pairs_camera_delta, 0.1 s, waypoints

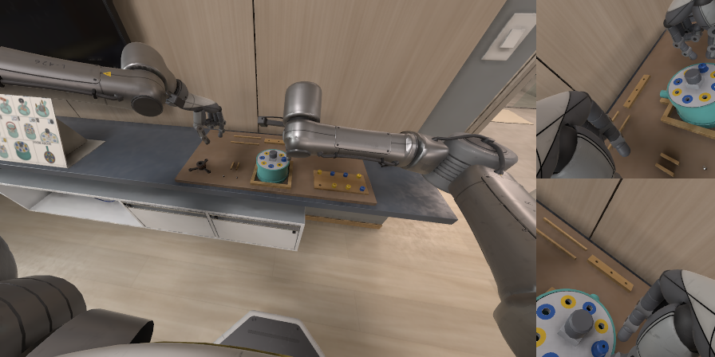R 70 -85 594, 0 70 71, 15 -71 69, 7, tips 16 34 134, 17 66 136, 7 47 79, -11 43 70. L -173 -133 568, 0 70 71, -64 54 -54, 19, tips 14 -26 134, 16 -75 135, 7 -47 80, -11 -43 72. Base. Head 9 45. Camera 480, 0 -70 -71

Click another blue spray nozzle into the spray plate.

R: position x=+99 y=+15 z=+9 rotation rx=+0.3 ry=+0.3 rz=+0.3 grip=+10 thumb thumb_x=-1 thumb_y=-6 thumb_z=+0 index index_x=+0 index_y=+7 index_z=+0 middle middle_x=+0 middle_y=+0 middle_z=+1 ring ring_x=+0 ring_y=+0 ring_z=+1 | L: position x=+1 y=+0 z=-2 rotation rx=+0.2 ry=+0.1 rz=+0.4 grip=-1 thumb thumb_x=+0 thumb_y=+0 thumb_z=-1 index index_x=+0 index_y=-1 index_z=+0 middle middle_x=+0 middle_y=+0 middle_z=+0 ring ring_x=+0 ring_y=+0 ring_z=+0 | base forward=+0 left=+0 turn_left=+0.0 | head pan=+0.2 tilt=-0.1
